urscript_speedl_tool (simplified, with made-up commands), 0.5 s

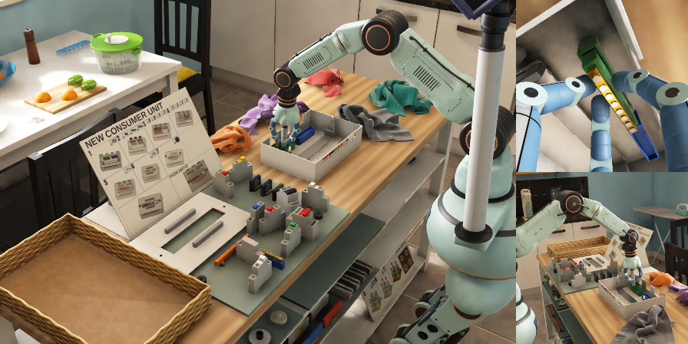R 83 1015 1756, -4 100 8, 8 -8 99, 14, tips 0 -14 145, 16 9 147, -11 5 144. Base. Camera 1074, 0 54 84, 100 0 0

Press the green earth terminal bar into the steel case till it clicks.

speedl(in_tool([-0.001, -0.001, 0.016, 0.00, 0.00, 0.00]), a=5)
rq_move(255)
set_thumb([0.000, 0.000, 0.000])
set_index([0.000, -0.001, -0.003])
set_middle([0.000, 0.000, 0.000])
set_base([0.000, 0.000, 0.000])
